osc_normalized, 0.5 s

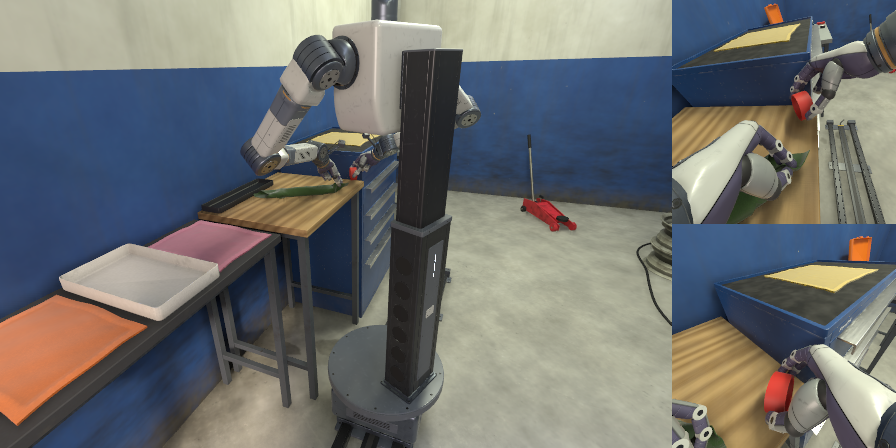R 443 -293 894, 40 49 -77, 78 -63 0, 52, tips 15 12 124, 24 79 125, 6 80 125, -10 43 56, -22 42 51. L 409 -167 878, -27 -33 -91, -77 63 0, 0, tips 13 -40 121, 24 -47 125, 6 -64 123, -10 -43 56, -22 -42 51. Base. Camera -636 848 1343, 66 -63 -41, -70 -72 -3

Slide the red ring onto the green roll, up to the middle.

[-0.169, 0.088, -0.033, 0.000, 0.000, 0.000, 0.22, 0.000, 0.000, 0.000, 0.000, 0.000, 0.000, 0.000, 0.000, 0.000, 0.000, 0.000, 0.000, 0.000, 0.000, 0.000, 0.000, 0.000, 0.000, 0.000, 0.000, 0.000, 1.00, 0.000, 0.000, 0.000, 0.000, 0.000, 0.000, 0.000, 0.000, 0.000, 0.000, 0.000, 0.000, 0.000, 0.000, 0.000, 0.000, 0.000, 0.000]
